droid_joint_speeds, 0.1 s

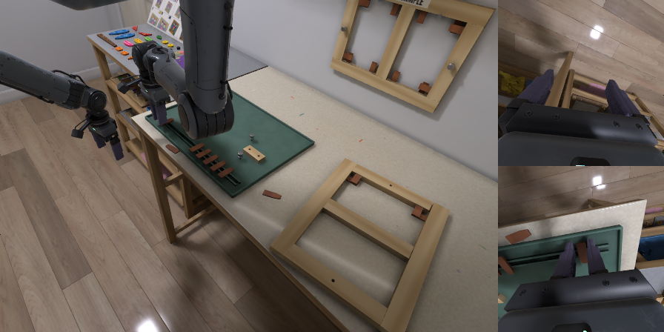R joints -1 1 -66 92 -12 -91 89, 181 110 840, 0 0 -100, 20 98 0, 24. L joints -47 -7 10 97 -4 -49 -9, 61 269 694, 0 0 -100, 0 100 0, 94. Torso joints 570. Base. Camera -306 -559 1395, 61 38 -69, 58 -81 6

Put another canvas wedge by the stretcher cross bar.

[0.01, 0.02, -0.01, -0.09, 0.01, 0.11, 0.00, 0.75, 0.00, 0.00, 0.00, 0.00, 0.00, 0.00, 0.00, 0.00, 0.000, 0.000, 0.000, 0.00]
